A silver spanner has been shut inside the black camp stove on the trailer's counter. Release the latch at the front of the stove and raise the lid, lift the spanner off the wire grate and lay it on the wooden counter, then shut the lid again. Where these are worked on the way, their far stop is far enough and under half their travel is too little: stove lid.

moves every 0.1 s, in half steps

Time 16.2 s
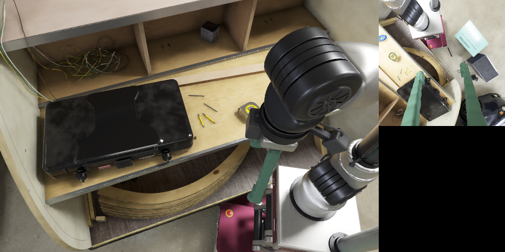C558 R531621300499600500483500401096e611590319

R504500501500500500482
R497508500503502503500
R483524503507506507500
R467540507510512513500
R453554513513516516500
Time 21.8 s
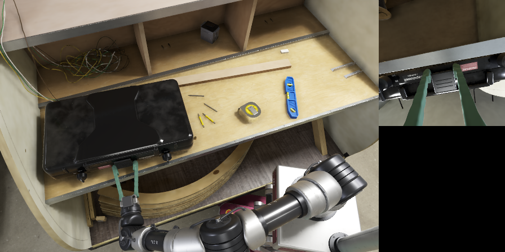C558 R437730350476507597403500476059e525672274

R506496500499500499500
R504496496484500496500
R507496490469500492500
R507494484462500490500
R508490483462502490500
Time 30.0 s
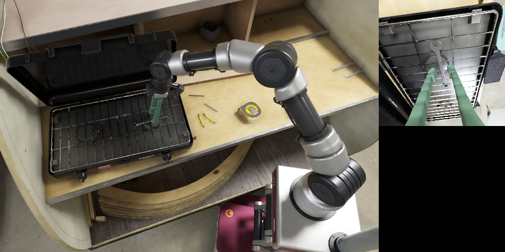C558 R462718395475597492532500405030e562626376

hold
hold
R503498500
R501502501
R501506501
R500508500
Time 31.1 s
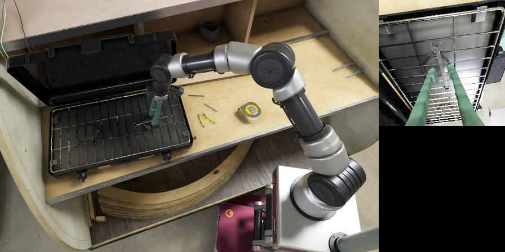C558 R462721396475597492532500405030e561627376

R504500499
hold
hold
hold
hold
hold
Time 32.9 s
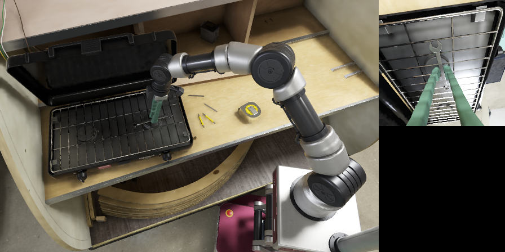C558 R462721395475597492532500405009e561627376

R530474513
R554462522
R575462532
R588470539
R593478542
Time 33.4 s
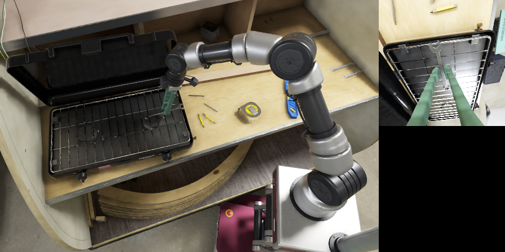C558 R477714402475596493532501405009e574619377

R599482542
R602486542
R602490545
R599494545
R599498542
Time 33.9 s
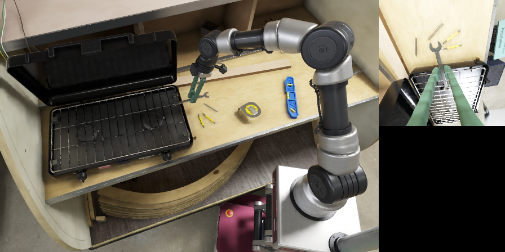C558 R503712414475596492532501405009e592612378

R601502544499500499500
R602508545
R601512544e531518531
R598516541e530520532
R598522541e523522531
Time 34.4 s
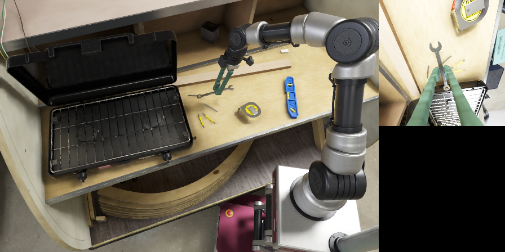C558 R530715426475597492532500405009e608611380

R595534541e517526534
R588544537
R574552531
R554556522
R533554513
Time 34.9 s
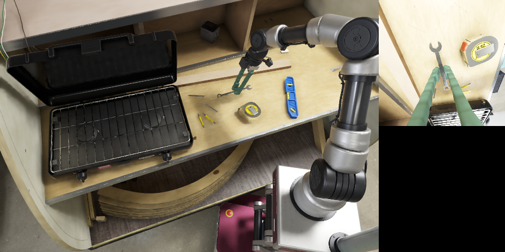C558 R550727435475597492532500405009e619616386

R517546506
R510530501500500500500
R507518499
R504510499
R501506499500500500521
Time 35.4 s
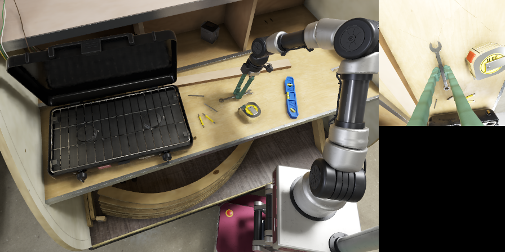C558 R552736436475597491532500405009e619619390

hold
hold
hold
hold
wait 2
R501480499
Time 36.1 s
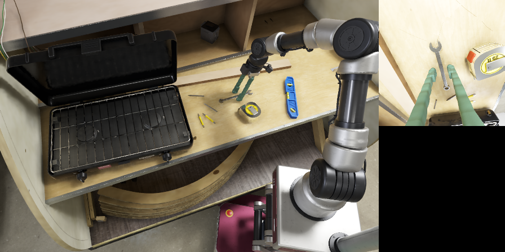C558 R552736436476597491532500405030e619619390

R496456496
R482436487499504501500
R467424479499510501500
R453420470499518501500
R441420463499524504540
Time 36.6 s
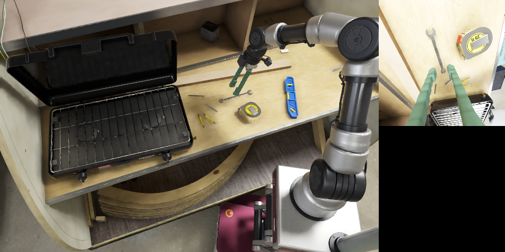C558 R545720432474596493524499403030e616611380

R432424461500526506540
R429430461501528507540
R428434459504528507534
R428436459506526508500
R425436459509526508500
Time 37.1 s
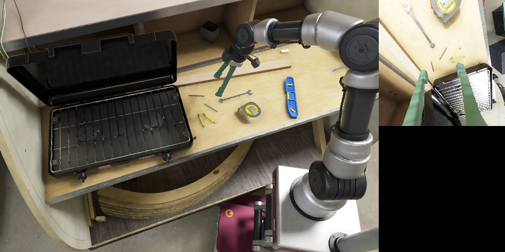C558 R524701421468595503499503400078e607601364

R424440461510528510500
R421442461513528513500
R422444462513526513500
R421442461514526514500
R419444462517526514500
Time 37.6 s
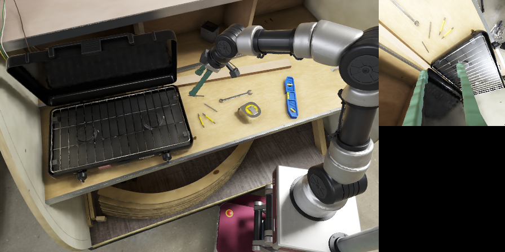C558 R501686410462590523472513405078e598595347

R419446462520526517500
R418446463520528520500
R419446465520528520500e429516492
R421450466520526520500
R421452469521524521500
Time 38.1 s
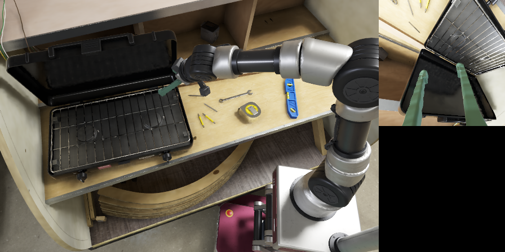C558 R479672401458577549447523418078e589595337

R422452471523524523500
R426454472523524523500
R426454475523524523500
R429458478523522523500
R429458478523520525500
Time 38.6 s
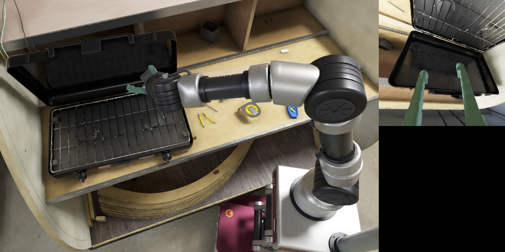C558 R457660394458556571426525437078e573600331

R432458480523520525500e388560490
R436458485521520527500
R438460492521520527500
R438462495521520527500
R441462500521520527500
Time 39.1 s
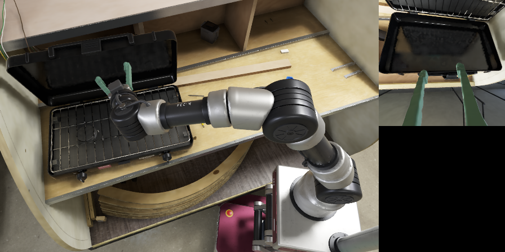C558 R439648391463532588411516457078e552611325

R445464510521518527500
R458470523520516525500
R473476530517514523500
R487482530514510517500
R497488523509506511500
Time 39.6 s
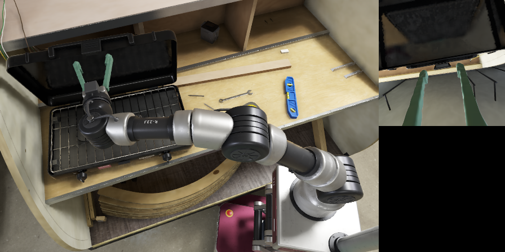C558 R427641397473510596404502473078e535628323

R504494513506502506500
hold
hold
hold
R501502518
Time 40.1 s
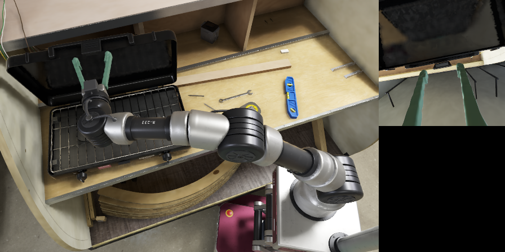C558 R426640398474507596404501474078e534630323

R496504538
R496504541
R500502528
R506498511
R508498500
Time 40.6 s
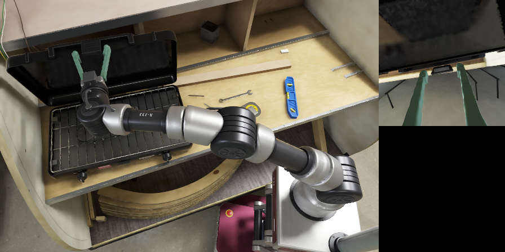C558 R424641407474508596404501474078e531634328

hold
R508500497501498501469
hold
R511498497500500500500
hold
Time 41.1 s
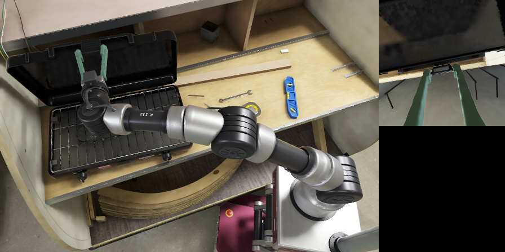C558 R424641407473507596404500473059e531634328

hold
hold
R514506477497500500500
R518514456493500499500
R524526433487500499500
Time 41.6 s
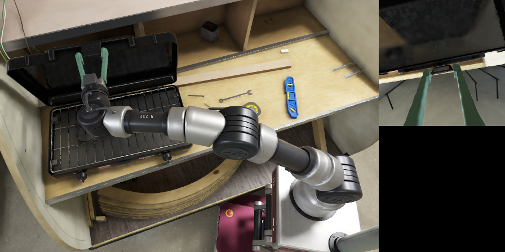C558 R425642403473509596404500473059e532632326

R525534421483500497500
R529544414479502496500
R529554411476502496500e476532482
R529562411476502496500e472536486
R527566416476502496500e467540485
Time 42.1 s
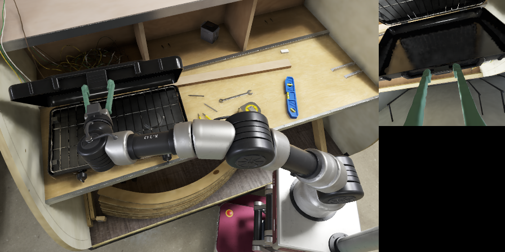C558 R430655379475527593403500474059e537626318

R524574425479502496500
R524578428479502496500
R522584435479502496500
R518588442480500494500
R517594449480500494500
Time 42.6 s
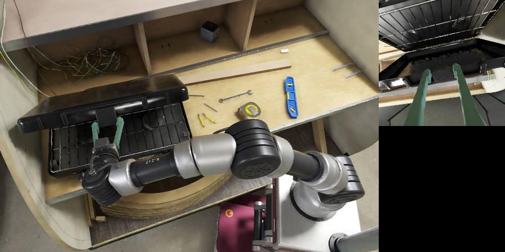C558 R435676359478544587403499476059e537626313

R515598453480500494500
R513600462482500496500
R511600469482500496500
R510604473484500496500e449568509
R510600479489500497500
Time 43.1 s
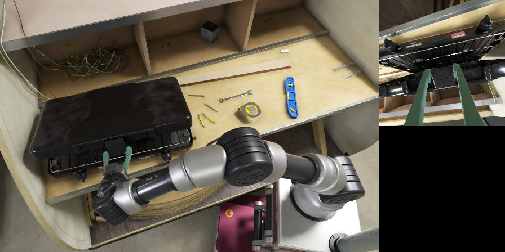C558 R438703347480557579403499476059e533631311

R507588487
R506574491
R504556496
R503540500499500499500
R501524504
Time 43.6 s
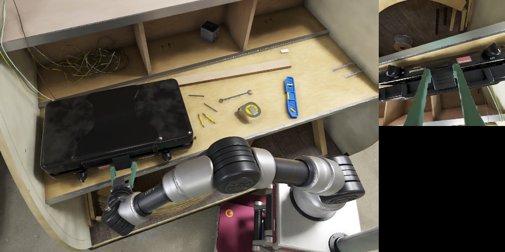C558 R439722344480560578403499476059e529638309

R501514507
R501508507
R500506508
R501504510504500501500
R500504511510498501500
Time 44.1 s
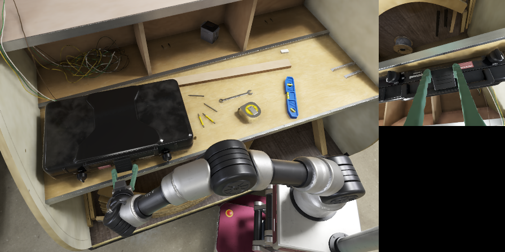C558 R439726343480559578403499476059e527640308

R499508516518500504500
R499510518527500507500
R499512518533498507500
R497514517534498508500e462596473
R499514516534500508500e465602476
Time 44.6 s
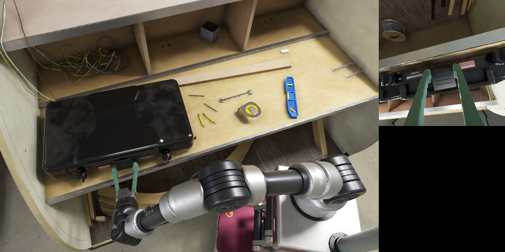C558 R438728347477535591403499476059e524650299

R500512514533500507500e467602479
R500512511528500506500
R500510508523500506500
R500510511517498503500
R499510513511498503519
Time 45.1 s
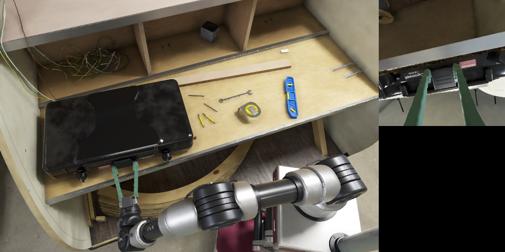C558 R438728349476509597403499476059e520664293

R499510513506500500500
hold
hold
R507494499
hold
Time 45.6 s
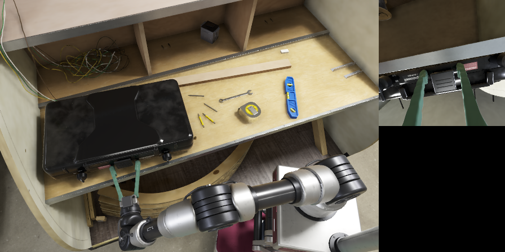C558 R437730350476507597403500476078e520666293

hold
hold
hold
R513494470
R518490439
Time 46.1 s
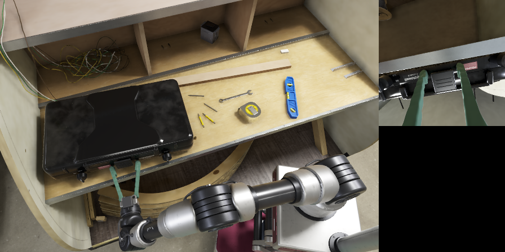C558 R438730348476507597403500476078e520666291

R525480415
R528472409
R525468421
R520470443
R513482470
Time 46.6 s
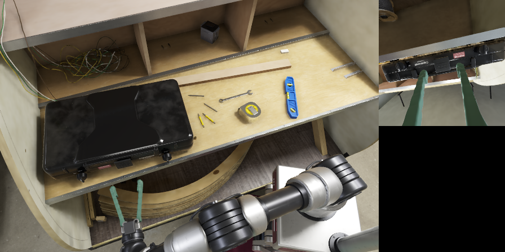C558 R443723327476507597403500476078e525661281

R506494491
R503498500
hold
hold
hold
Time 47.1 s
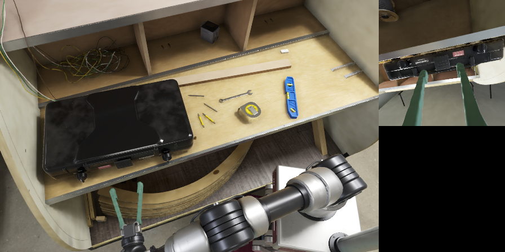C558 R443722326476507597403500476078e526661280

hold
hold
hold
hold
hold
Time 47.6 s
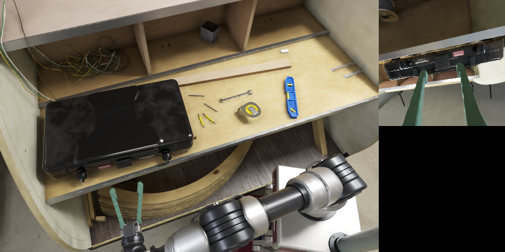C558 R443722326476507597403500476078e526661280

done
